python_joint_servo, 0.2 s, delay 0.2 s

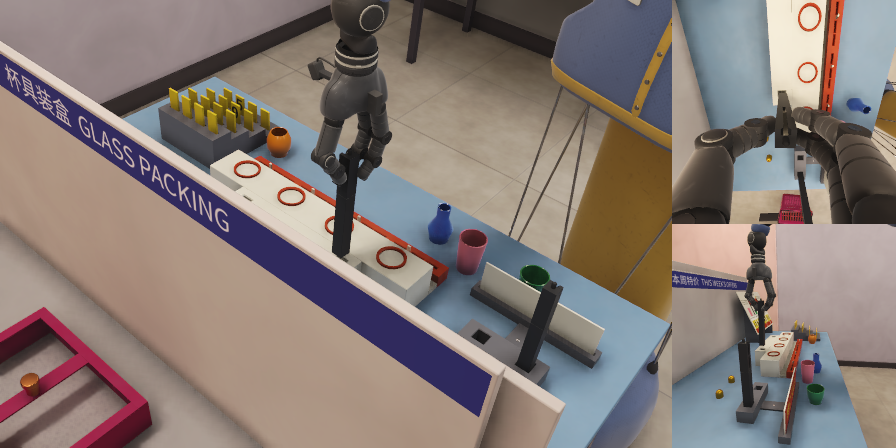R joints 124 17 -127 101 -58 27 -19, 774 -39 272, -1 1 -100, -99 -17 1, 16, tips 0 -19 176, 15 19 178, -15 19 178. Torso joints 694. Base. Camera 1329 681 942, -45 -61 -65, -83 56 6
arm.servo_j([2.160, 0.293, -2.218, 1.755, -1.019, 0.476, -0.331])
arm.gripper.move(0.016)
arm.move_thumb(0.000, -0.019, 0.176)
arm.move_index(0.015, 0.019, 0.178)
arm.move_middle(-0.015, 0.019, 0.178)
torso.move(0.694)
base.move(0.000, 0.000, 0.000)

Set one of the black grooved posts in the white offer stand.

arm.servo_j([2.133, 0.312, -2.203, 1.754, -1.042, 0.439, -0.439])
arm.gripper.move(0.001)
arm.move_thumb(0.000, -0.006, 0.171)
arm.move_index(0.015, 0.009, 0.175)
arm.move_middle(-0.015, 0.009, 0.175)
